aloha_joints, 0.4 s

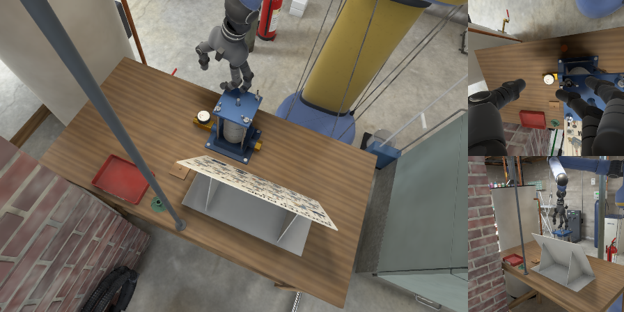R joints 114 51 -134 116 -74 -1 70, 640 -441 261, -4 -22 -97, 18 96 -23, 84, tips 0 -50 176, 15 82 173, -15 30 175. Torso joints 876. Base. Camera 1148 -216 900, -40 -11 -91, -39 92 6
[1.997, 0.892, -2.337, 2.023, -1.294, -0.025, 1.224, 0.55, 0.000, -0.050, 0.176, 0.015, 0.082, 0.173, -0.015, 0.030, 0.175, 0.876, 0.000, 0.000, 0.000]

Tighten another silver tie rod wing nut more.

[2.049, 0.883, -2.361, 2.061, -1.299, -0.068, 1.033, 0.56, 0.000, -0.050, 0.176, 0.015, 0.062, 0.178, -0.015, 0.049, 0.178, 0.874, 0.000, 0.000, 0.000]
